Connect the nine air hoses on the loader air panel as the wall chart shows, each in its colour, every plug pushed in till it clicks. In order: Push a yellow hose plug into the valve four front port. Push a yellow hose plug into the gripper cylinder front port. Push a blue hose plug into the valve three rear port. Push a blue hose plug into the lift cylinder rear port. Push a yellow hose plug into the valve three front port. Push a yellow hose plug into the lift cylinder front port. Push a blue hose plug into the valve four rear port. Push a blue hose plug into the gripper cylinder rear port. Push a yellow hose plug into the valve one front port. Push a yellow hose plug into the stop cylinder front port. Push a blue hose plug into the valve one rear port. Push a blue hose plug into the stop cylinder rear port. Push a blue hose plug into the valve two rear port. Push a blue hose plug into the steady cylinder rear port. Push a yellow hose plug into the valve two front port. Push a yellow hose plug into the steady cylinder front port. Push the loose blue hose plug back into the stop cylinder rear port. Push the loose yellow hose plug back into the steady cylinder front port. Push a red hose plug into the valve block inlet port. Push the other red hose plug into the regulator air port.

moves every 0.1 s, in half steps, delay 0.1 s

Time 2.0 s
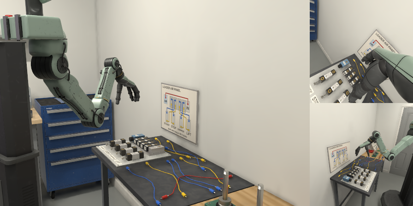C511 R459582704500600500565500576115t519487648i527625649m505626650r484626645e423589625

hold
Rm500498500
Ri497500500m500477498r500488501
Ri495500500m501448482r500451492
Ri493500499m502435455r502430465
Rm502453449r503439438
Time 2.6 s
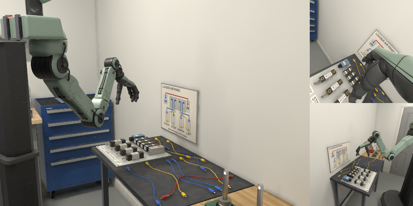C511 R459582704500600500565500576092t519487648i522624649m506573631r483577636e423589625

Rm502479463r504471444
Rm501495486
Rm501498492
Ri500501500m500500494
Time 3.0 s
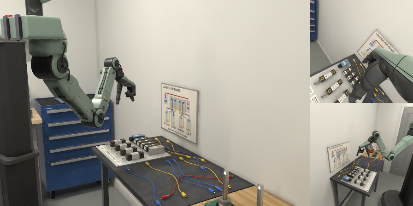C511 R459582704500600500565500576081t520487647i520621650m508552594r487548581e423589625

R504502491t500503501i500497500r500500499
R511504478501500497500t500507501i500494500
R522506455504500495500t500510501i500491500
R533510432505498493500t500511500i500490500
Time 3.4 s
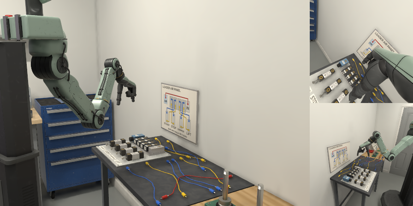C511 R462583698502600502565498576070t520494649i520614650m508553589r487548580e424593621

R542514416504498491500t500510500i500490500
R548516404503500492500t500510500i500489498
R548518401501502493500t500510500i500489492
R548520401500504491500t500510496i501490487
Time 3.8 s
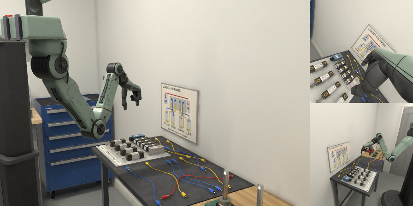C511 R472586678509599505564491576050t520506649i520599647m508553589r487548580e426602607

R550518400497504490500t500511488i501491483
R550518400494504492500t501510484i502491488
R550518400495506494500t502508484i502491494
R550518400493508495500t502508490i502490498
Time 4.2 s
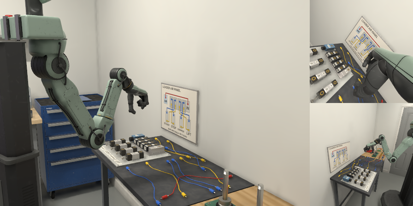C511 R484590655515599503566488574031t521520633i522587631m508553589r487548580e427608593

R550518400491508496500t501509496i501495500
R548518401491508496500t500511499i500495500
R548516401491508496500
R550516400491510496500
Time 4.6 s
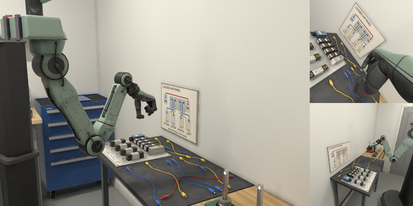C511 R495594633519598496570489571015t522532629i523580631m508553589r487548580e429612582

R550518400490510498500t500500499
R550518400488510499500t500501500
R549516403488510499500t500498499i500498499
R549516403489510501500t501503499i501494498m500500498r500501497
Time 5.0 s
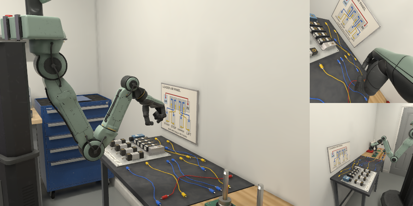C511 R506598610519597488575493566014t522533629i523579630m508553589r487548580e431613573

R547516407489510501500t500499500i500499500m500500501r499500500
R543516413490508503500t500503500i500498500m500500499r500500499
R535512433492506502500t500500501i500503501m500500501r500500502
R524506454494504501500r500500501
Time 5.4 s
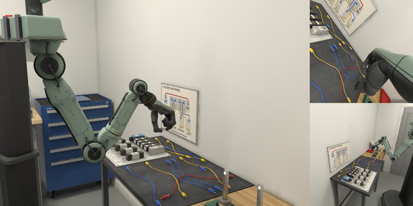C511 R515601592516597482578499562011t522534628i524576630m508553589r487548579e433612568

R512502476m500500501
hold
R500500500500502500500
hold
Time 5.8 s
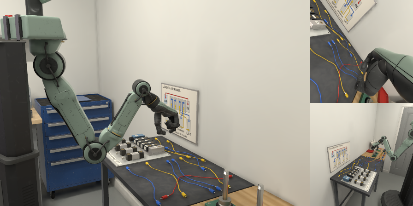C511 R517602588515597480579500561012t522534629i524578630m508553589r486548580e435612566

hold
B500500503
B498500510
B497500521
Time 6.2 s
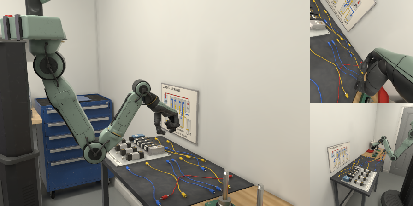C511 R517602589516597480579500562012t522534629i524578630m508553589r486548580e435612566

R498500501 B495500531
B494500539
R498500501 B493500546
B492500553
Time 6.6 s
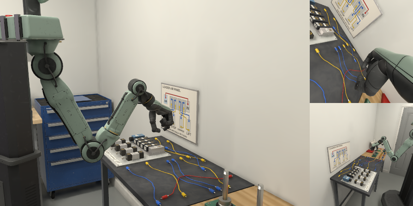C511 R509602602518597482571500570012t522534629i524578630m508553589r486548580e430612570

R499500503 B490500558
B490499561
R497498499 B490499562
B490499561
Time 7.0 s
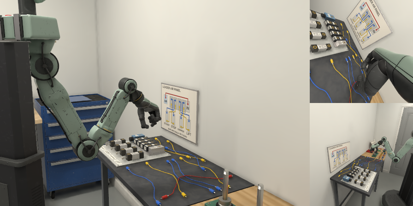C511 R492602621521597485557500582012t522534629i524578630m508553589r486548580e421612575

B491499559
B491499556
B492500550
B493500543
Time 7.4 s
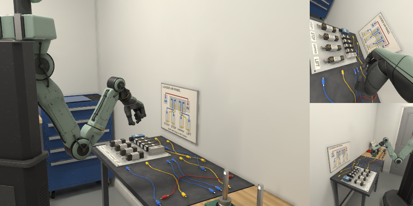C511 R475602636523597489542500591012t522534629i524578630m508553589r486548580e413612578

R502500499 B494500536
B496500527
B498500517
R502500499
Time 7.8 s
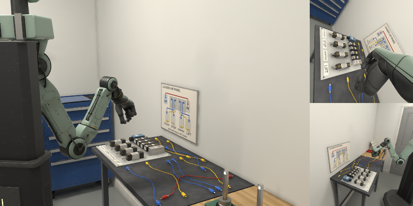C511 R465602642524597491534500594012t522534629i524578630m508553589r486548580e408612579

B505500499
R502500499 B514500495
B525500491
B535499488
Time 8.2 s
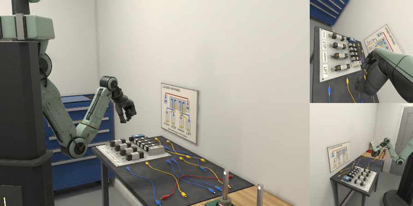C511 R467601646524597492535499594012t522534629i524578630m508553589r486548580e410612584

B544499485
B550499484
B554499483
B556499482
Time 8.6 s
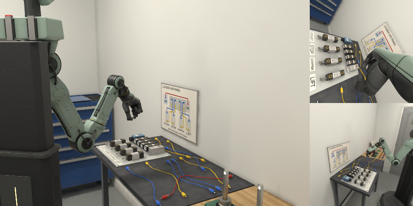C511 R476602663523597490539500592012t522534629i524578630m508553589r486548580e416612604

B555499482
B553499482
B548499484
B540499487
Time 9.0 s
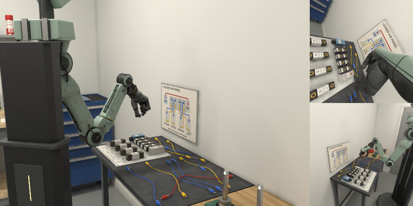C511 R487602681523597488545500590012t522534629i524578630m508553589r486548580e423612625

B532500490
B522500494
B511500496
hold
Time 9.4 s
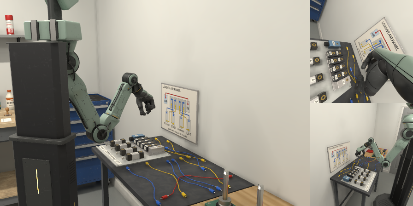C511 R492602689522597488546500589012t522534629i524578630m508553589r486548580e427612634

hold
hold
hold
hold
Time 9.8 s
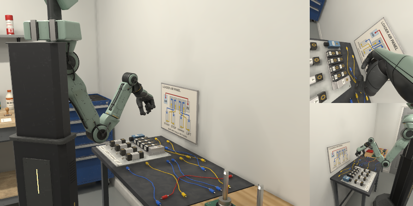C511 R492602688523597488546500589012t522534629i524578630m508553589r486548580e427612634

hold
hold
hold
R500506500
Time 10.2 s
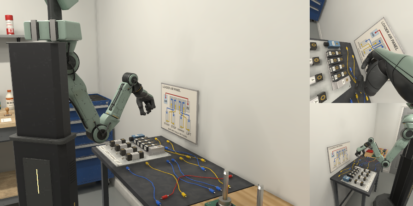C511 R492602688523597488547500589012t522534629i524578630m508553589r486548580e427612634

R501520502e499518498
R500536500e500536500
R500544500e500544500
R500542500e499542498
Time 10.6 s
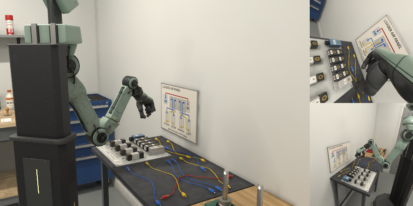C511 R492609688522597488547500589012t522534629i524578630m508553589r486548580e426619633

R500536500e503538501
R500520500e506528504
hold
R500500500
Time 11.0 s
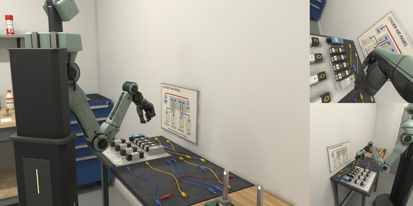C511 R492614689523597488547500589012t522534629i524578630m508553589r486548580e427624634

hold
hold
hold
R505496518504502500500
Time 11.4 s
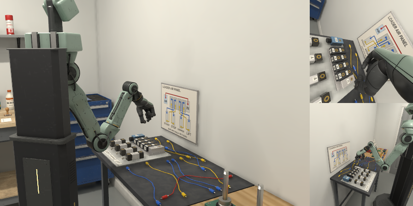C511 R492614688523597488547500589012t522534629i524578630m508553589r486548580e427624634

R511494539512506501500
R522492570521510505500
R531494596527512509500
R538498618530514511500
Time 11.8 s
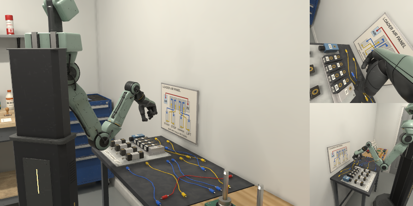C511 R496613701519598498552492585012t522534629i524578630m508553589r486548580e429623637

R540506628533518517500
R539520624533520521500
R537534616532520524500
R530558599528524528500
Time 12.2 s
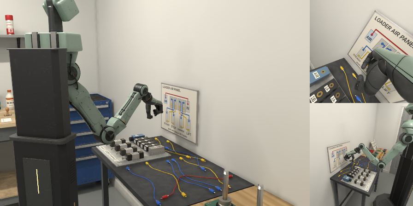C511 R504616729505598518565483574012t522534629i524578630m508553589r486548580e434618645

R526582581525526532500
R520602566524528533500
R517612554519530533500
R511610544515524529500
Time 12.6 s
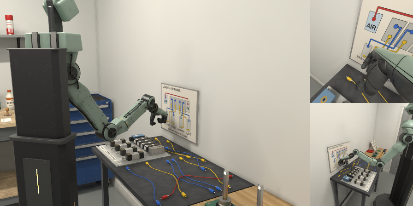C511 R509638748483592537584493554012t522534629i524578630m508553589r486548580e437614650

R509598531510518520500
R505582515505512511500
R501564506505508504500
R500544500
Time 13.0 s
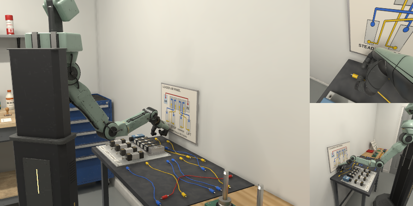C511 R510656753477587543589501546012t522534629i524578630m508553589r486548580e437614651

R499528498
R500514500
hold
hold
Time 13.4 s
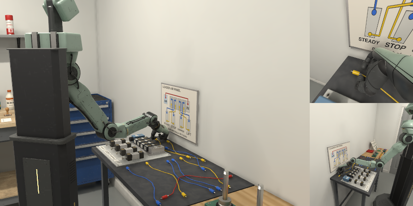C511 R510660753478587543589500546012t522534629i524578630m508553589r486548580e437614651

hold
R496510509
R491520518t500502500i500498500
R492524515t500502499
R496520509t500506498i500495498m500500497r500500498
